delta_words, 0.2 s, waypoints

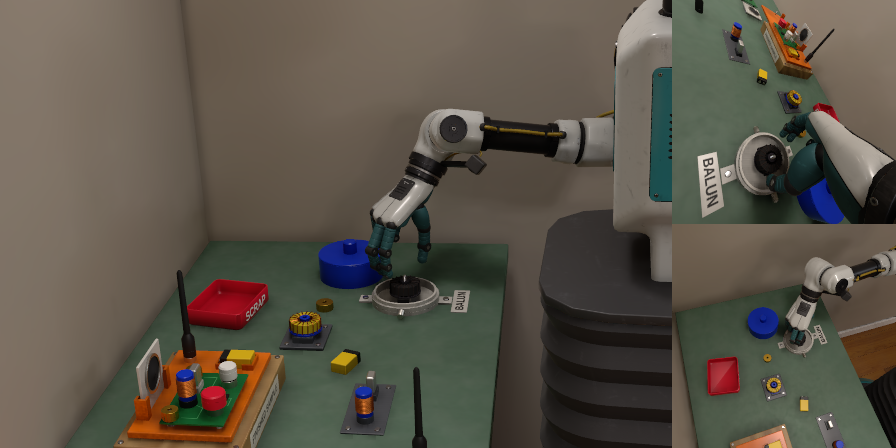R 62 757 1678, 0 100 -1, -82 -1 -58, 61, tips 15 8 124, 23 85 126, 7 85 125, -10 40 66, -21 40 59. Base. Camera 827, -2 38 93, 100 6 0

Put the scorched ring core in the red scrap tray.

R down 3 tipaway 0t500500500i500500500m500500500r500500500l500500500 B500500500
